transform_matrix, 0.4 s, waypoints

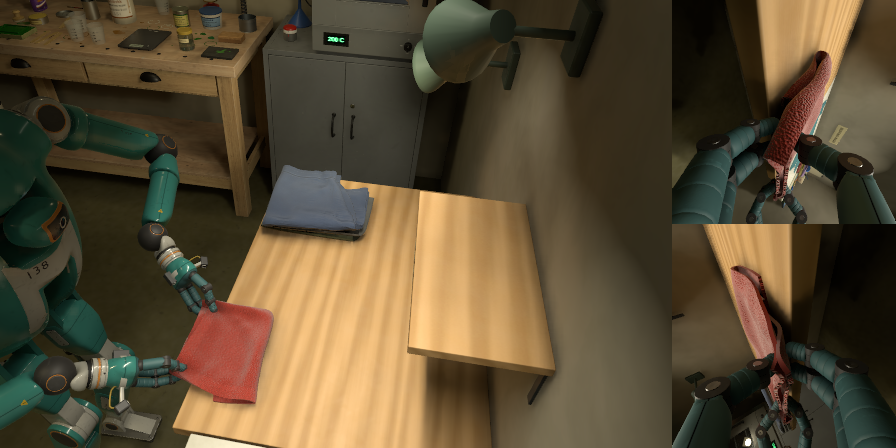R 439 -94 825, 76 49 -42, -48 -1 -88, 2, tips 0 -10 144, 12 9 145, -12 10 145. L 445 74 828, 77 -47 -43, 48 -1 88, 3, tips 0 10 144, 12 -12 146, -12 -9 145. Base. Camera 865 -614 1783, -13 74 -66, 98 20 3
right matrix: 0.436 -0.481 0.761 0.439 -0.870 -0.010 0.492 -0.094 -0.229 -0.877 -0.424 0.825; gripper: 0.002; thumb: 0.000 -0.010 0.144; index: 0.012 0.009 0.145; middle: -0.012 0.010 0.145
left matrix: 0.416 0.481 0.772 0.445 0.883 -0.011 -0.469 0.074 -0.217 0.877 -0.429 0.828; gripper: 0.003; thumb: 0.000 0.010 0.144; index: 0.012 -0.012 0.146; middle: -0.012 -0.009 0.145
base: 0.000 0.000 0.000

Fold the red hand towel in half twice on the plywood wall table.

right matrix: 0.404 -0.585 0.703 0.439 -0.870 -0.009 0.492 -0.094 -0.282 -0.811 -0.513 0.865; gripper: 0.000; thumb: 0.000 0.015 0.129; index: 0.012 -0.011 0.135; middle: -0.012 -0.009 0.136
left matrix: 0.384 0.589 0.711 0.445 0.883 -0.010 -0.469 0.074 -0.269 0.808 -0.523 0.868; gripper: 0.000; thumb: 0.000 0.000 0.139; index: 0.012 -0.002 0.142; middle: -0.012 -0.002 0.142
